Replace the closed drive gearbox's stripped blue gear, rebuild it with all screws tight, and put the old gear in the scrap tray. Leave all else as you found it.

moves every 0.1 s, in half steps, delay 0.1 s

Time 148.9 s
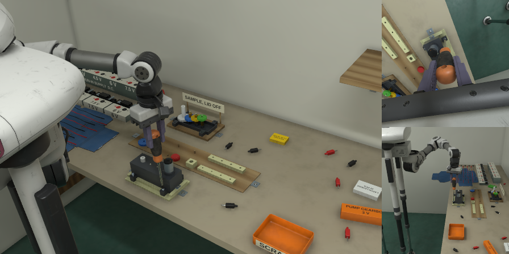C533 R466679496500600500418500443031e376618510

R506486504501620497500e510554520
R505496502500622500500
R506502499500624500500
R508502498499624498500
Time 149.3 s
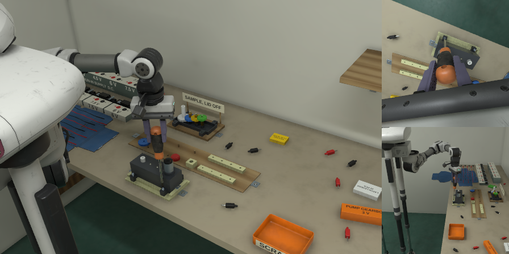C533 R467678496500600500404500528031e378629514

R505500497501622497500
R505500496502622499500e509508505
R504500494500624500500
R502498495500624500500e503496501
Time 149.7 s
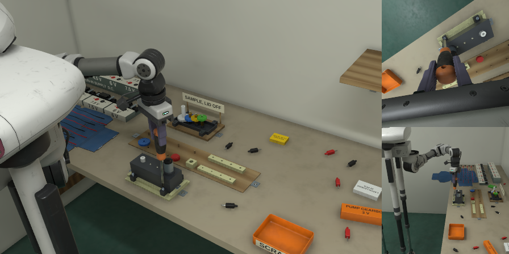C533 R468678495500600500452500587031e380633515

R502500495499622498500e500498500
R499500494499622498500
R496500493500624500500e500500500
R497500495500624500500e498500501
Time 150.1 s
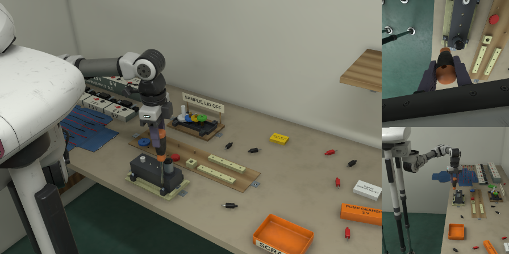C533 R468678494500600500538500593031e381634516

R496500495500624500500e495492498
R496500495499624498500e495500498
R494500496499622498500e492498497
R493500499499622498500e494498496
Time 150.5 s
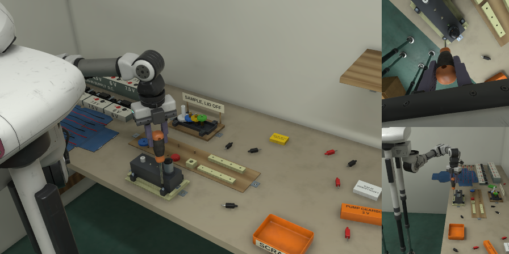C533 R467678493500600500596500528031e380633515

R494500501502624499500e491506500
R495502503502624499500e495500498
R495504503500624500500e494510501
R495504503500614500500e494494496
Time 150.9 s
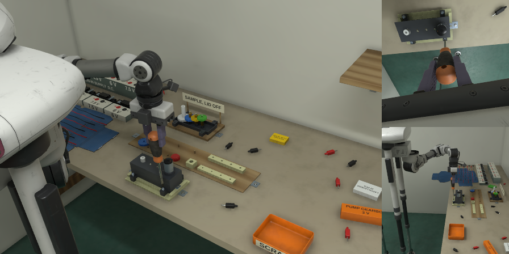C533 R466678493500600500582500442031e379634515

R496508502e490482494
R500510500500504500500e493480495
R504508498500452500500
R504506498500418500500
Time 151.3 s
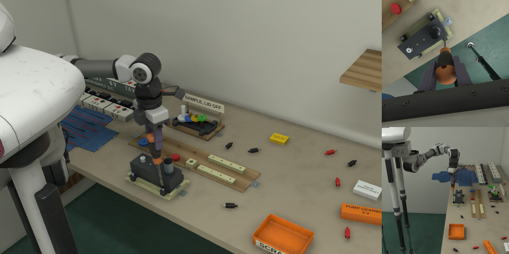C533 R465680493500600500560500420031e377632514

R505506497500394500500
R505506497500382500500e501472493
R506506499501376502500
R507506501500376500500
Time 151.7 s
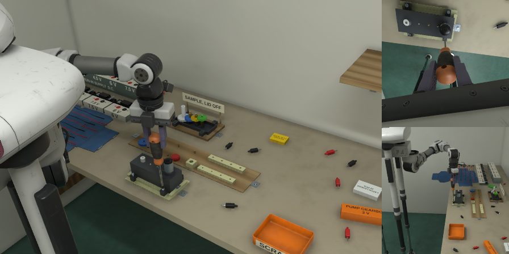C533 R466680493500600500599500484031e377625513

R507506501500376500500
R506506504500374500500e505482496
R506506504498374501500e504496500
R505506506498376501500e506508504
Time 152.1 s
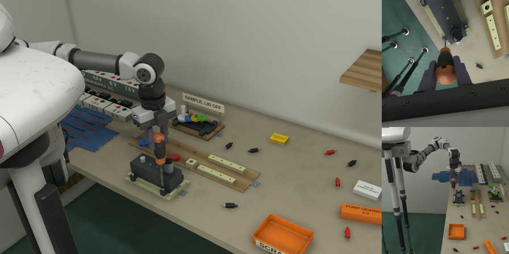C533 R468680493500600500574500568031e378618511

R503506505500376500500e503504501
R501506506500376500500e499498498
R499506507500374500500e497500499
R499506507498374501500e499500498
